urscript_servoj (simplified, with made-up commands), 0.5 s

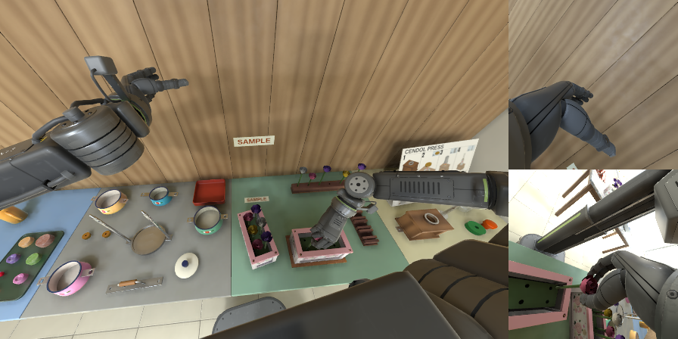R joints -52 96 18 127 118 -56 -127, 272 -259 199, 22 25 -94, -77 63 -1, 29, tips 13 17 104, 20 59 105, 5 59 105, -8 34 54, -17 33 49. L joints 88 45 -72 132 14 -78 166, 538 62 592, 67 -74 -4, -74 -67 0, 81, tips 13 10 103, 18 -89 104, 3 -90 105, -11 -90 102, -24 -88 86. Torso joints 858. Base. Camera 129 -21 726, 65 -16 -74, -25 -97 0
right: servoj([-0.9089, 1.6842, 0.3137, 2.2191, 2.0664, -0.9747, -2.2238])
right: rq_move(162)
right: set_thumb([0.013, 0.017, 0.104])
right: set_index([0.020, 0.059, 0.105])
right: set_middle([0.005, 0.059, 0.105])
right: set_ring([-0.008, 0.034, 0.054])
right: set_little([-0.017, 0.033, 0.049])
left: servoj([1.5323, 0.7915, -1.2645, 2.3057, 0.2501, -1.3563, 2.8888])
left: rq_move(0)
left: set_thumb([0.013, 0.010, 0.103])
left: set_index([0.018, -0.089, 0.104])
left: set_middle([0.003, -0.090, 0.105])
left: set_ring([-0.011, -0.090, 0.102])
left: set_little([-0.024, -0.088, 0.086])
set_torso([0.858])
set_base([0.000, 0.000, 0.0000])

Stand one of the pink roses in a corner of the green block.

right: servoj([-1.0011, 1.8344, 0.2600, 2.1699, 2.1650, -0.8014, -2.3385])
right: rq_move(170)
right: set_thumb([0.013, 0.019, 0.104])
right: set_index([0.020, 0.058, 0.106])
right: set_middle([0.005, 0.059, 0.106])
right: set_little([-0.018, 0.033, 0.049])
left: servoj([1.5355, 0.7911, -1.2625, 2.3067, 0.2543, -1.3583, 2.8874])
set_torso([0.857])
